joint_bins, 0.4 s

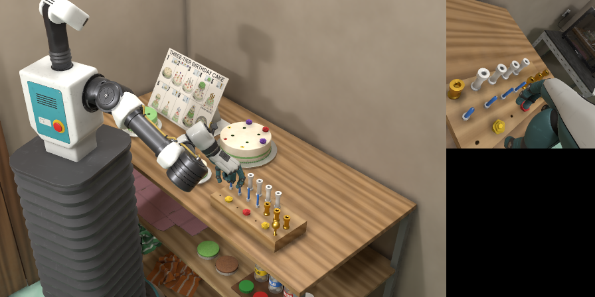R joints -39 64 131 14 -94 121, 256 -463 145, 1 0 -100, 17 -99 0, 55, tips 15 12 125, 24 81 125, 6 82 126, -10 40 66, -21 40 59. Torso joints 446. Base. Camera -1228 -1228 1443, 73 39 -57, 47 -88 0

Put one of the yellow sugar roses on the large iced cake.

149 85 117 103 121 88 120 128 132 128 128 124 128 128 125 128 128 128 128 128 128 128 128 128 128 128
